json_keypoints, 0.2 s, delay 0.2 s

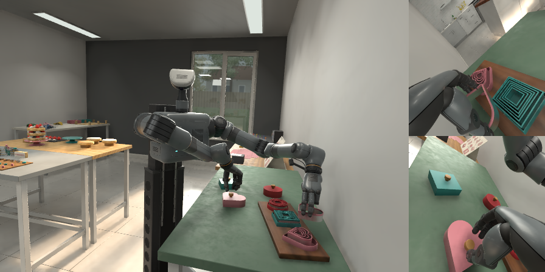R 306 136 84, -2 -1 -100, -1 100 -1, 33, tips 17 22 123, 26 72 125, 6 72 124, -13 40 67. L 658 204 100, 0 1 -100, -51 86 1, 84, tips 17 3 124, 28 -97 125, 6 -98 125, -14 -43 57. Base. Camera 1103 -687 481, -77 62 -13, 62 78 5
{"right": {"points": [308.1, 137.0, 204.4, 306.5, 109.5, 84.6, 305.7, 162.8, 84.2], "thumb": [16.9, 22.1, 123.4], "index": [25.8, 71.7, 124.5], "middle": [5.6, 71.9, 124.4], "ring": [-13.1, 40.1, 66.8]}, "left": {"points": [658.1, 203.2, 220.0, 632.0, 248.9, 100.3, 684.9, 159.3, 99.7], "thumb": [16.5, 3.2, 124.3], "index": [28.2, -96.9, 124.7], "middle": [5.6, -97.9, 124.8], "ring": [-13.5, -42.5, 56.6]}, "base": [0.0, 0.0, 0.000]}

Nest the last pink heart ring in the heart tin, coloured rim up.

{"right": {"points": [308.1, 136.6, 204.5, 306.4, 109.2, 84.7, 305.6, 162.5, 84.3], "thumb": [17.0, 21.6, 123.5], "index": [25.7, 71.8, 124.5], "middle": [5.6, 72.0, 124.3], "ring": [-13.1, 40.4, 67.3]}, "left": {"points": [687.3, 103.8, 217.2, 683.3, 148.5, 97.4, 693.9, 60.6, 97.0], "thumb": [17.6, -11.4, 126.1], "index": [28.2, -88.9, 125.8], "middle": [5.6, -91.8, 124.8], "ring": [-13.4, -42.4, 56.1]}}
